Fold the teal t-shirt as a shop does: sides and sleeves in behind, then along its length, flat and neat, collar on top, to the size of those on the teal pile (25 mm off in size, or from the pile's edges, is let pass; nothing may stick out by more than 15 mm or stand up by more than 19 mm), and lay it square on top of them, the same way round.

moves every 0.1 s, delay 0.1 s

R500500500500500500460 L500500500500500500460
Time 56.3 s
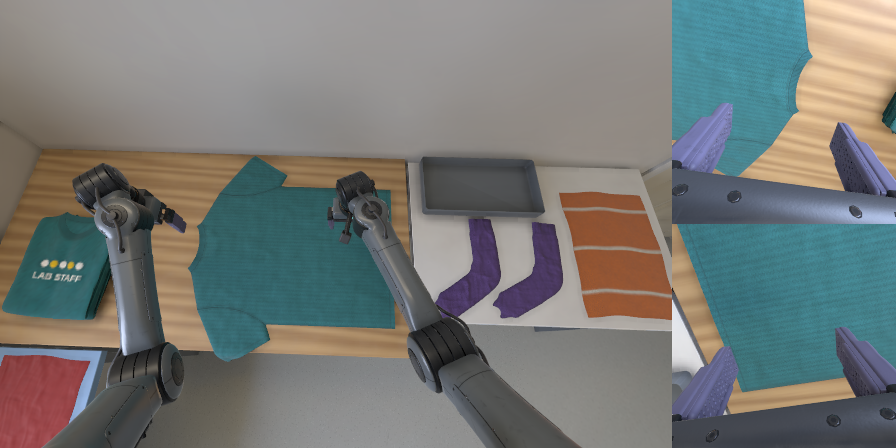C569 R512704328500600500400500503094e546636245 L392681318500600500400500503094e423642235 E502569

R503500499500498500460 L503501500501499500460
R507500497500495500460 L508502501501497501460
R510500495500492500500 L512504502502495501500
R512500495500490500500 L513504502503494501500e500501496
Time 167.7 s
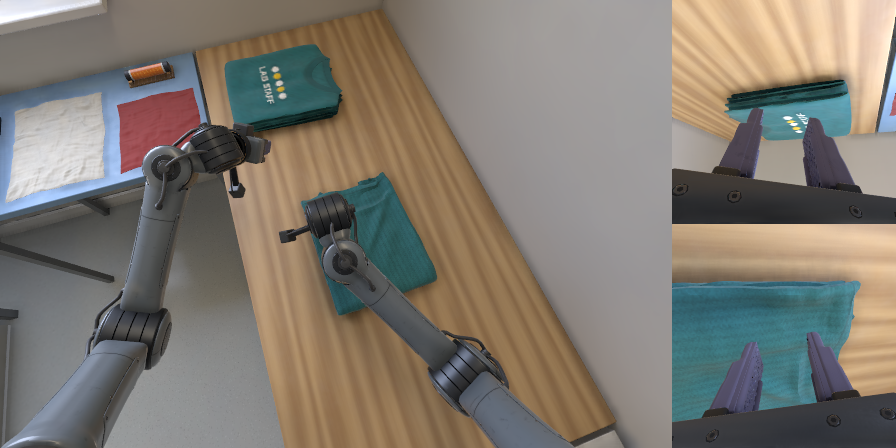C569 R498673315498597526449477583044e556642236 L455653361509578562403494523040e419633252 E502569

L500501499
hold
R499500500500502500500 L500500500500501500500
R496500498501507501500 L498498502501505502500
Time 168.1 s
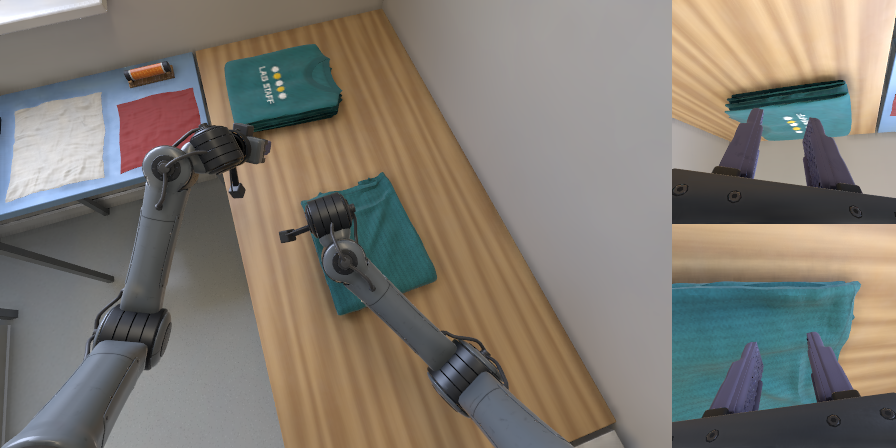C569 R498673315498597526450477584044e556642236 L455653361510578562403494523040e419633252 E502569

R494500495502513502500 L496496503501508504500
R492500494502515503500 L495496502501510505500e492494506
R493499495502516503500 L495497502501510505500e491493506
R493499495502516503500 L495497502501510505500
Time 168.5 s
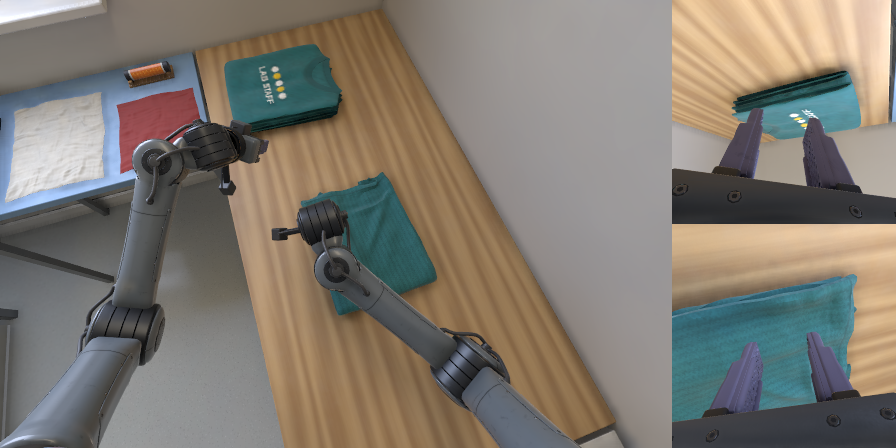C569 R495673312500596529470472591044e558641239 L453652362513578562408487536040e416631254 E502569

R493500495502515503500 L496497502501510504500
R493500495502515503500 L496497502
R494500495502516503500 L496497502
R495500496502516503500 L497497502500500500500
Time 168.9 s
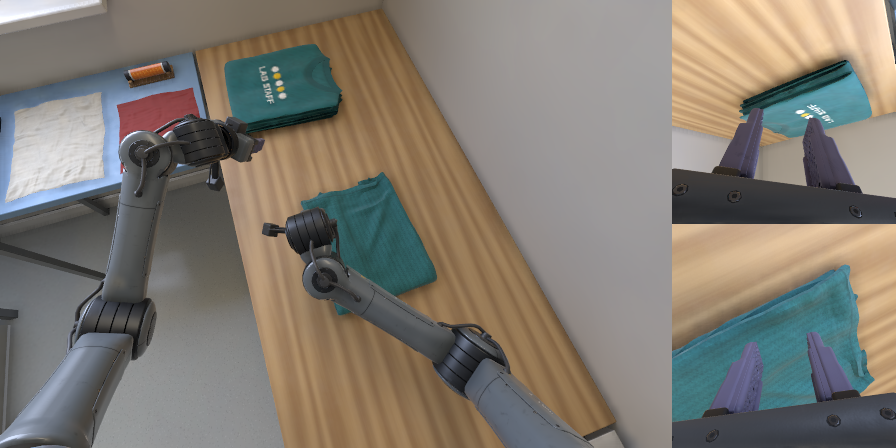C569 R492673310503595532494468595044e558639243 L451650363516578561412483544040e414629255 E502569

R495500497502515503500 L497497502
R495499497502515503500 L496498502
R495499497501514503500 L496498502
R497500498501508501500
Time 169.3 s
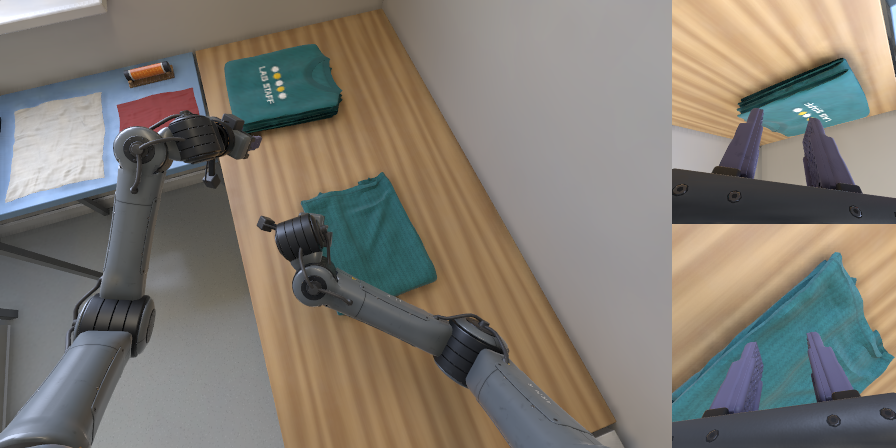C569 R490673309506594533517466592044e558637247 L450649364516578561412483544040e414628256 E502569

hold
R501500500500500500500
hold
B499500499
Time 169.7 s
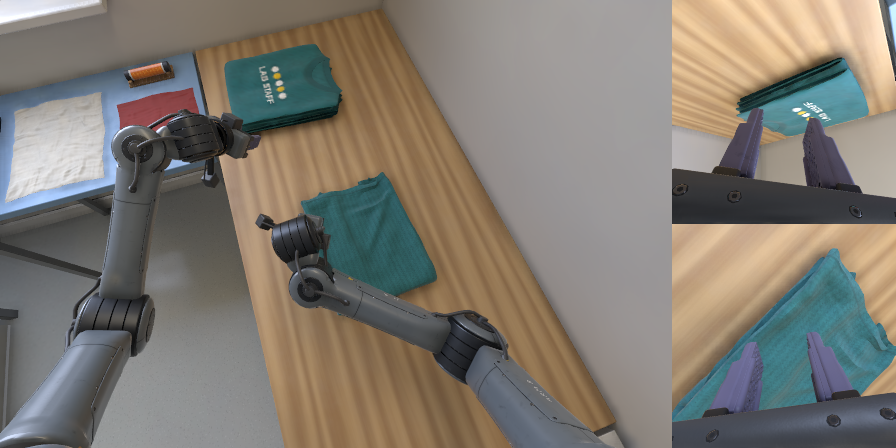C569 R489673309507594534519466592044e558636247 L450649364515578561412483544040e414628256 E502569

B498503495
B496508486
B494514476
B492519467
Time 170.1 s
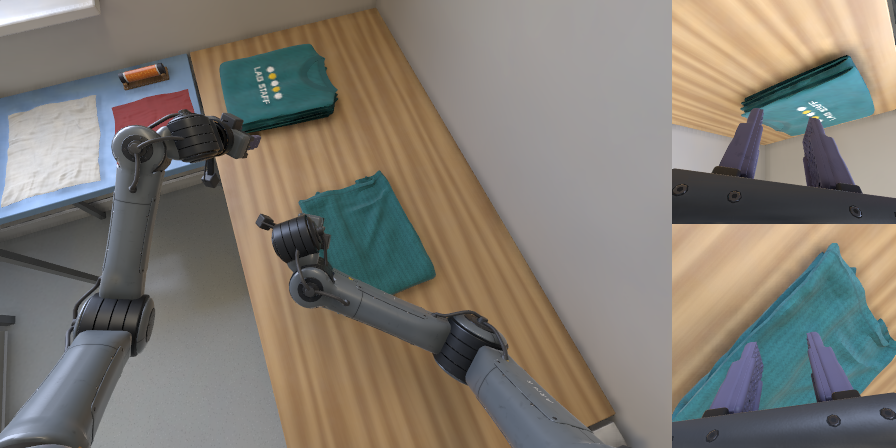C569 R490673309507594534519466592044e558636247 L450649364515578561412483544040e413628256 E502569

B490524459
B488529451
B487534444
B486537438
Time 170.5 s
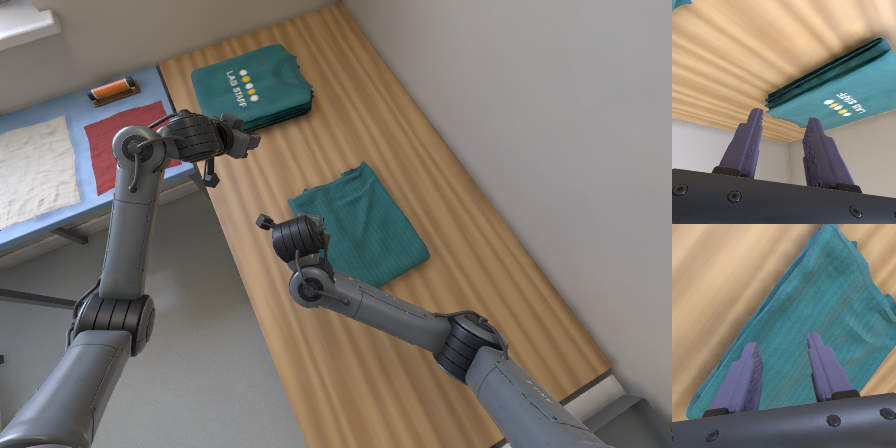C569 R490673309507594533519466592044e558636247 L450649364515578561412483544040e413628256 E502569

B485540432
L500500500 B483543427
B483545424
B483546422
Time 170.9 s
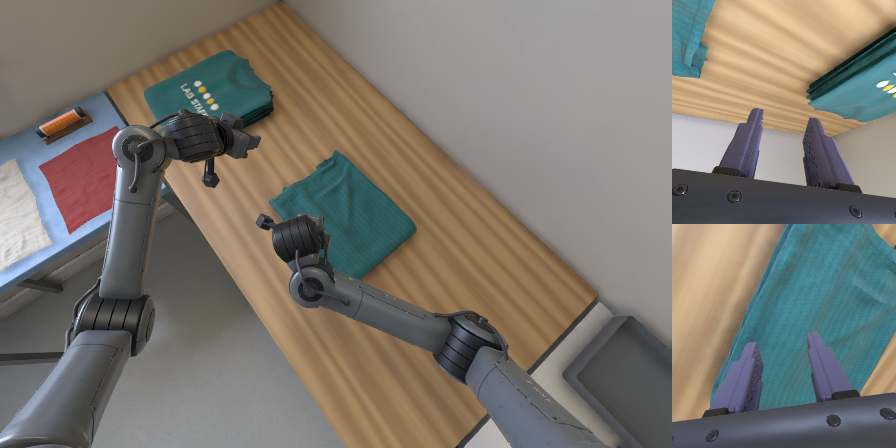C569 R490673309507594534519466592044e559636250 L450649364515578561412483544040e414628255 E502569

B482547421
B482547421
B483547421
B483545424
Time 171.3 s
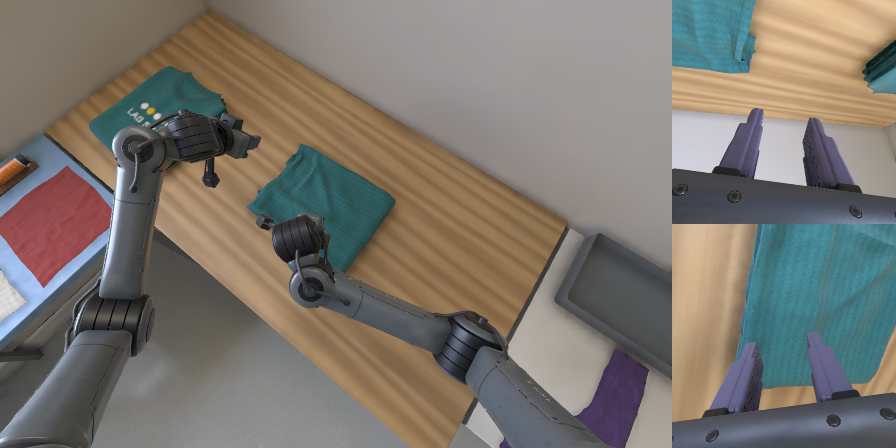C569 R489673308507594533519466592044e558636247 L450650364515578561412483544040e414628256 E502569

B484543427
B484541431
B485538436
B487534443
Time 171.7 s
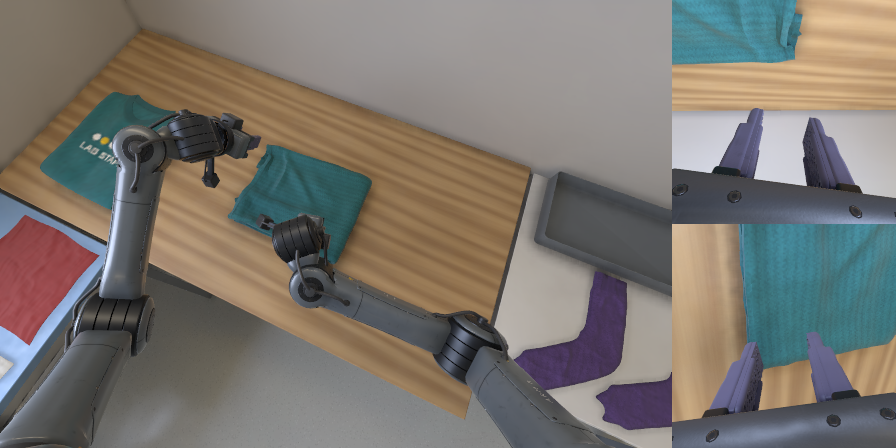C569 R489673309507594533519466592044e558636247 L450649364515578561412483544040e414628256 E502569

B489529450
B490524458
B491520466
B493515475
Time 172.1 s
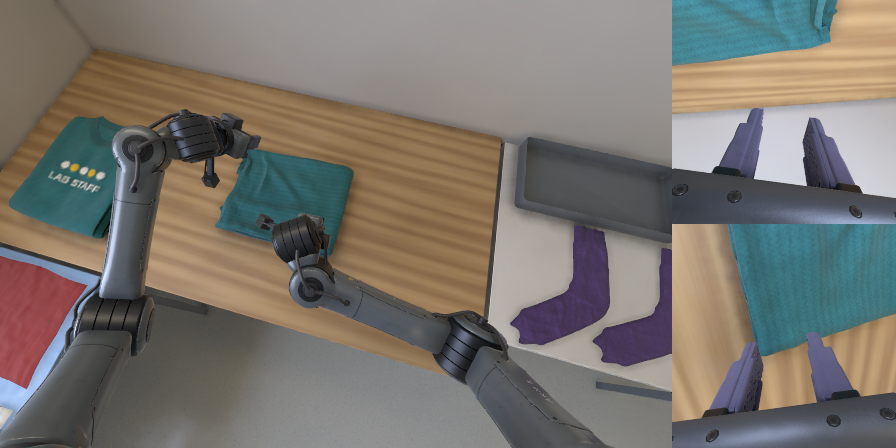C569 R489673309507594534519466592044e558636247 L450649364515578561412483544040e414628256 E502569

B496509484
hold
hold
hold
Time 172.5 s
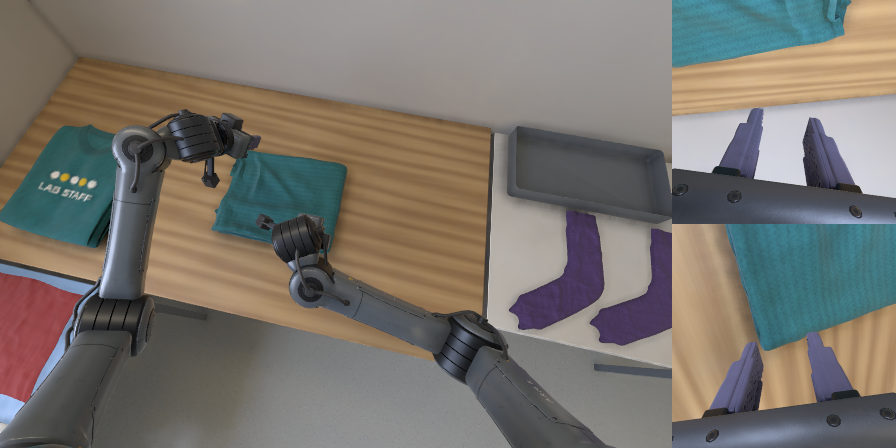C569 R489673309507594534519466592044e558636247 L450649364515578561412483544040e413628256 E502569

hold
hold
hold
R502504500499500500500
